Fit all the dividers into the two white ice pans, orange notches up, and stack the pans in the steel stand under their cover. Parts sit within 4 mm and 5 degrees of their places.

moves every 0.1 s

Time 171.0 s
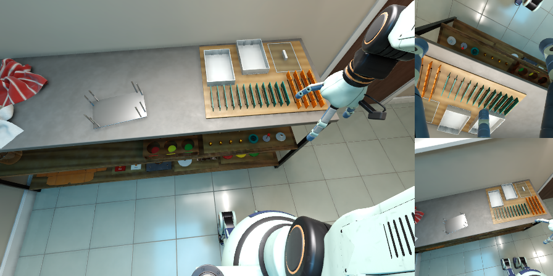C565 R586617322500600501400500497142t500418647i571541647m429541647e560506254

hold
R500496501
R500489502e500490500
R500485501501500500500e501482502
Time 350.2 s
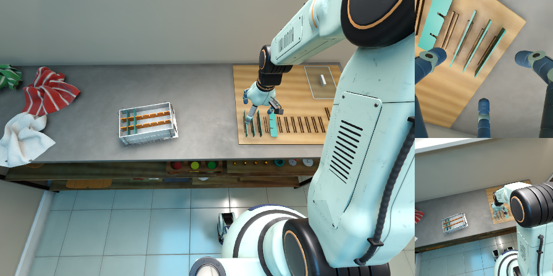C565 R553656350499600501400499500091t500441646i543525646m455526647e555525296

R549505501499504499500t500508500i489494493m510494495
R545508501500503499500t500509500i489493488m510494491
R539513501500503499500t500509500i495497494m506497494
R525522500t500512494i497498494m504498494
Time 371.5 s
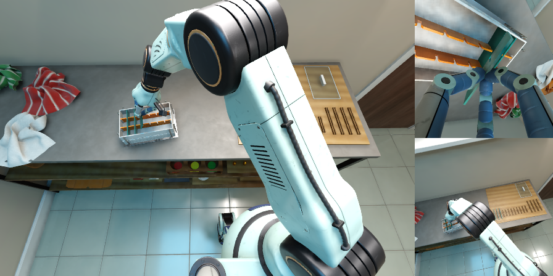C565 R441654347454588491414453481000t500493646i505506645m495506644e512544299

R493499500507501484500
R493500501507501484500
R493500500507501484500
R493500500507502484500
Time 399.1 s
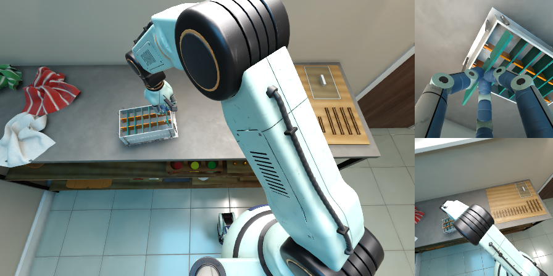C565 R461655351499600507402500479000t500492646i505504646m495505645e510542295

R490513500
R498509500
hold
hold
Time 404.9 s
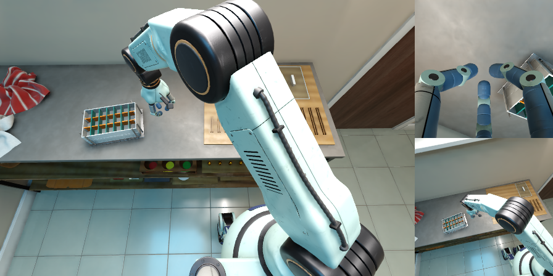C565 R460655353500600502402500479022t500480647i516509646m484510647e509545298

R529501511501501500500m494503500
R540501516502502500500
R547500519501502500500
R548501519501502500500
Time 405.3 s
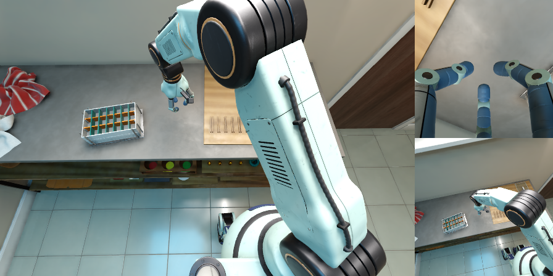C565 R478656360500600503402500482031t500476646i520512647m480512647e517542300

R548501519502502500500
R549501519502502500500
R549500519501502500500
R549500520501502499500
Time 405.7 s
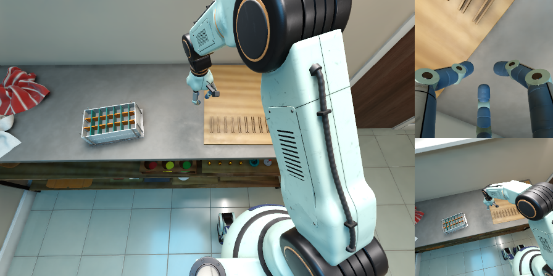C565 R500656369499600505401500485031t500476646i520512647m480512647e528539304

R549501520502502499500
R549502519502502500500
R549501519502502500500
R548500520
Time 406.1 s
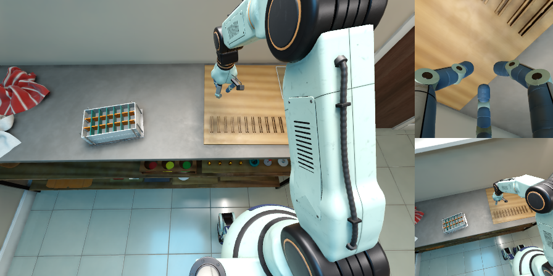C565 R522657378499600508401500487031t500476646i520512647m480512647e538539307

R548501520501502499500
R549502519502502500500
R549501519502502500500
R549500519502502500500
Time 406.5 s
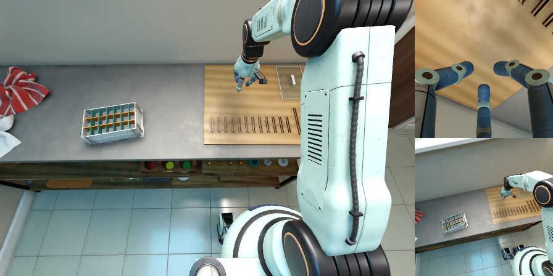C565 R543657386499599510400500490031t500476646i520512647m480512647e549541311

R549501520502502500500
R548501519502502500500
R548501519502502499500
R548501519502502499500
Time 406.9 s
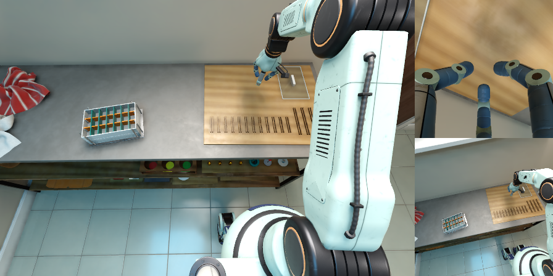C565 R565657395500599513400501493031t500476646i520512647m480512647e559546315

R549501520502502500500
R550501520501502500500
R549501519502502500500
R549502519502502500500
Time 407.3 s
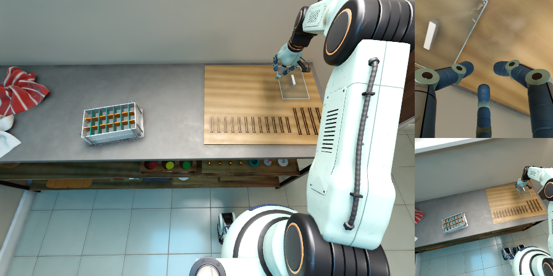C565 R587658404499599515400500496031t500476646i520512647m480512647e570554319

R549504520502502500500
R547508519502502500500
R539518516
R530527512502501500500
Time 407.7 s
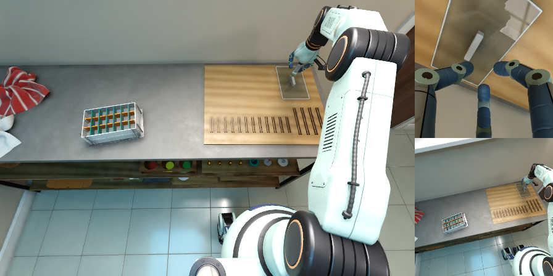C565 R606664412499599516400499498031t500476646i520512647m480512647e581570324

R517527507
R506520503
R500510500
R500503500
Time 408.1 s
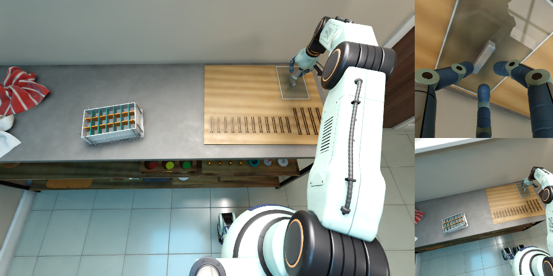C565 R609671413499599517400499499031t500476646i520512647m480512647e584578325

hold
hold
R499493500
R499485500
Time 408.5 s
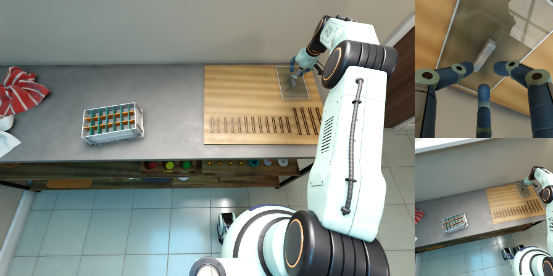C565 R609669413499598517400500499031t500476646i520512647m480512647e583577325

R500475500
R500468500
R500472500
R500482500
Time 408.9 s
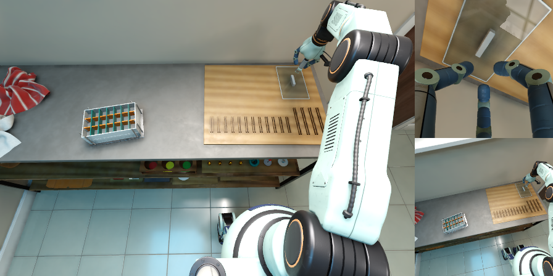C565 R609657413499598518400500499031t500476646i520512647m480512647e583571323

R500491500
hold
hold
hold
B500503500
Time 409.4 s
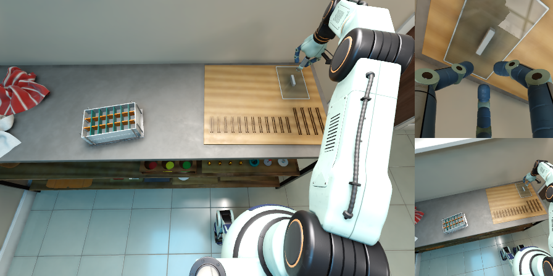C565 R609656413499598517400500499031t500476646i520512647m480512647e583570323

B500509500
B500516500
B500518499
B500515499
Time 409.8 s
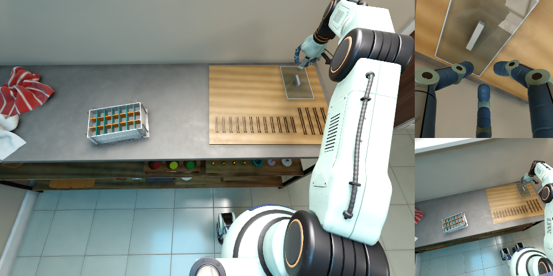C565 R609655413499598517400500499031t500476646i520512647m480512647e583570323

hold
hold
hold
R508504500 B500501500
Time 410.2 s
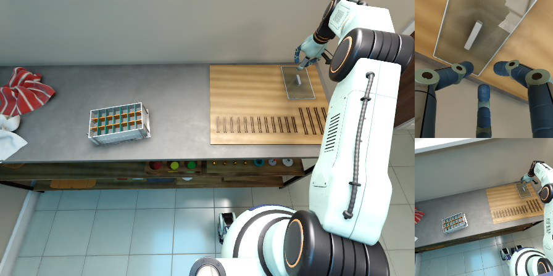C565 R609656413499598517400500499031t500476646i520512647m480512647e582570323

R513509500500500499500
R517523500
R519534501501500499500
R513533501
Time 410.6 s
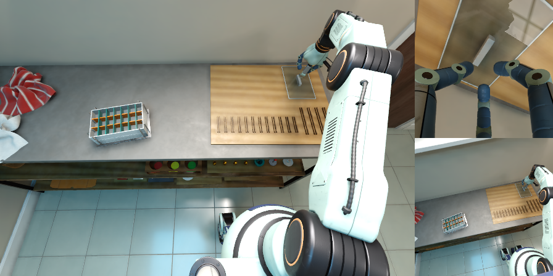C565 R616667413500598518400501499031t500476646i520512647m480512647e586579324

R504521501
R500510500
hold
hold
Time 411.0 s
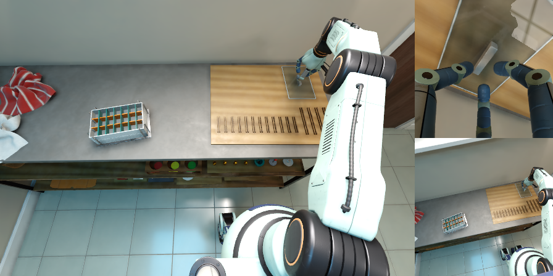C565 R617671413501598518400501499031t500476646i520512647m480512647e587583325

R500500500
R500501500
R499507499499500501500
R499514499
R500517500
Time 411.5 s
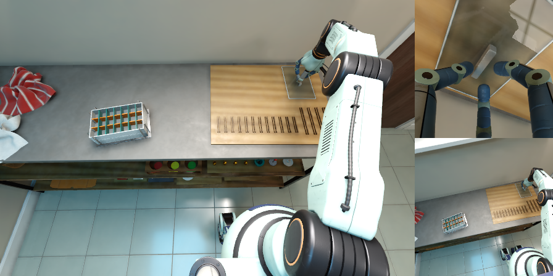C565 R617674413500599517400500499031t500476646i520512647m480512647e588585325

R500516500
R500511500
R500507500t500505500i496498500m505497500
R500503500
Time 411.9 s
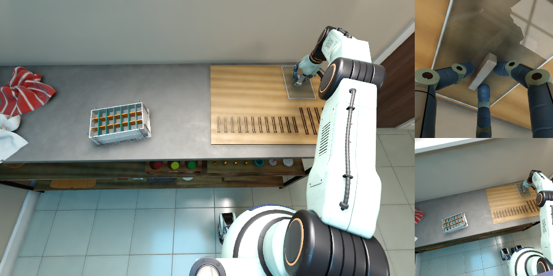C565 R617679413500599517400500499029t500477647i519511647m481511647e588589326

R500502500t500505500i496497500m505497500
Rt500505500i496497500m504498500
Rt500504499i495497498m506497498
Rt500510495i487492493m514492492
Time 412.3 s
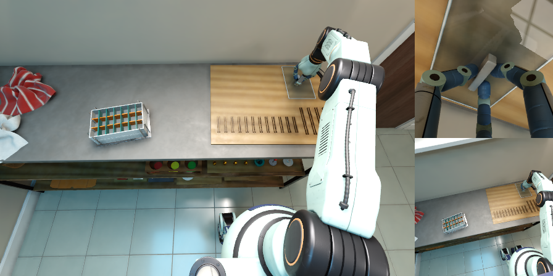C565 R617679413500599517400500499018t500483647i514509646m486509647e588590326

Rt500516491i480488487m521487486
Ri485489490m515489490
Rt500515492i491490493m508490494
Rt500514494i493490495m506490495
R500499500t500513494i494490495m505489495
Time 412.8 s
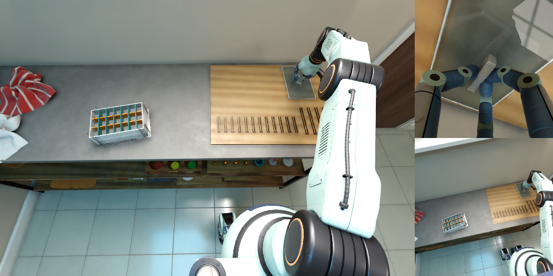C565 R617680413500599517400500499007t500484646i507507643m494507643e588590326

R500492500m505489495
R499482500t500513494i496490496m504490496
R498467499500499501500t500512495i493493495m508493495
R494455498500498500500t500511495i494494496m507494496
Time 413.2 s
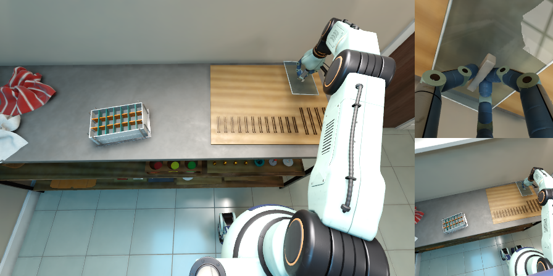C565 R616669413499598517400500498008t500483647i507506644m494506644e587583325

R483454495500496500500t500510495i495495496m505494496
R470459490499493500500t500509496i496496497m503495497
R460470487499490499500t500508496i498496498m502495498
R453480485499488499500t500507496
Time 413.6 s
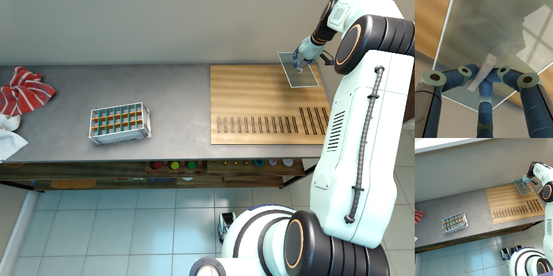C565 R602653408499598517401501486008t500483647i508507644m494507644e581562321

R449489484498487500500i498496498m502496498
R448494484498487500500
R448498484499487500500t500509496i495495497m504495497
R449499483499487500500t500511496i494494496m506493496
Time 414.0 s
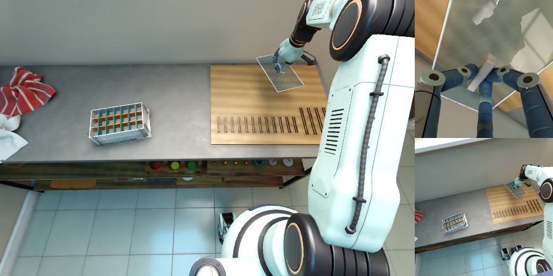C565 R579651401496599515406501466008t500483646i507507643m494507644e570549317

R448499483499487500500t500512495i493494495m507493495
R448499484499487500500
R449499484499487500500t500511495i494494496m506493496
R448500483499487500500t500510496i495495497m505494497
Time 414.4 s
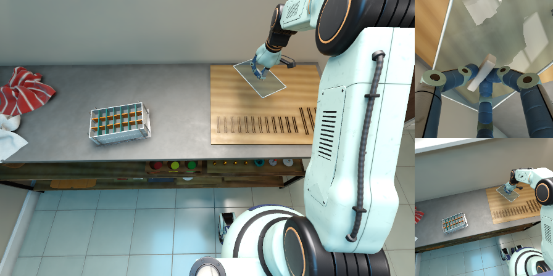C565 R556651393494599513414502448008t500484646i507507643m494507644e559542313

R447499483500487500500t500509496i496495498m504494497
R448499483500487500500t500508496i497495498m503495497
R448499484500487500500i498496498m502496498
R449500484499488500500t500506497i499497499m501496499
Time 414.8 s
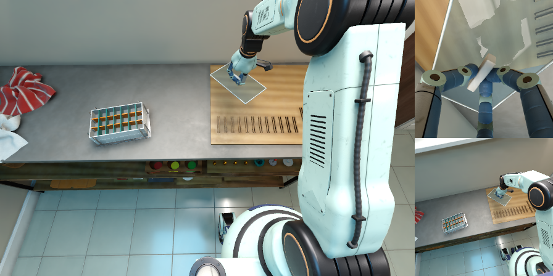C565 R533651386493599512426503432008t500483647i508507644m493507644e549538309

R449499483499488501500
R449499483500487501500
R448500483500487501500t500507497
R448500484500487501500
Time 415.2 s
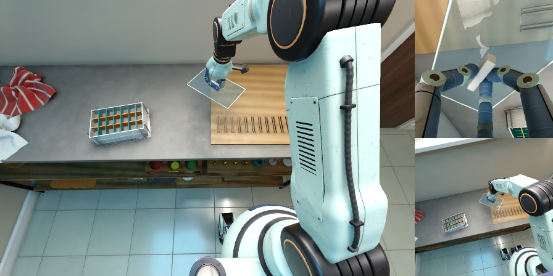C565 R510651378490599510441502420009t500483647i508507644m493507644e539537306

R449500484500487500500
R448499484501487500500
R448499484501487501500
R449500483500487501500
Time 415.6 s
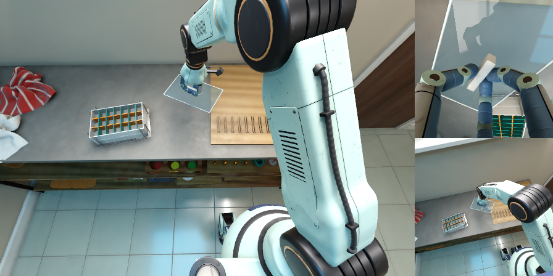C565 R487651371488599509458503409009t500483647i508507644m493507644e528538303

R449500483500487501500
R448499484501487501500
R448499484501487501500
R448500483501487501500
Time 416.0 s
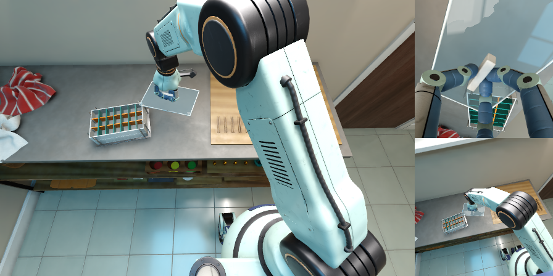C565 R463651363486599507477504403009t500483647i508507644m493507644e517541300

R449500483501488501500
R449499484501488501500
R449500483501487501500
R448500483501487502500
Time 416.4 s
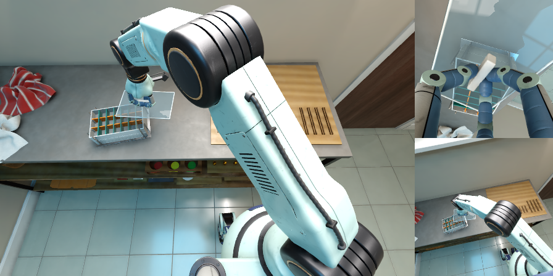C565 R441651355484599506496505400009t500483647i508507644m493507644e506547297

R448500484501487502500
R449500484501487501500
R451501484501488501500
R455504486501489501500
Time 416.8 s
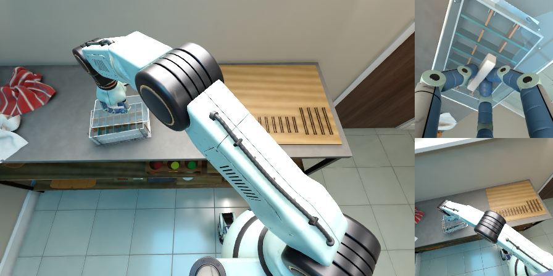C565 R418651348482598504515507401009t500483647i508507644m493507644e494558294

R471509491501493501500
R486512496501497501500
R495507499
R499502500500499501500
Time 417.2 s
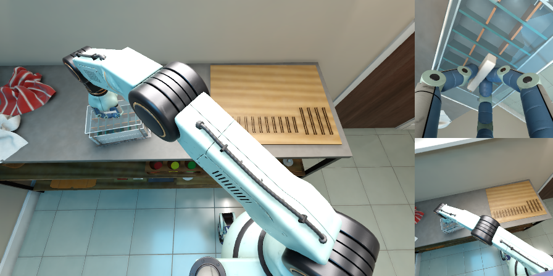C565 R412655346482598504520508402009t500483647i508507644m493507644e489566293

hold
hold
R500505501
R499509502499501500500
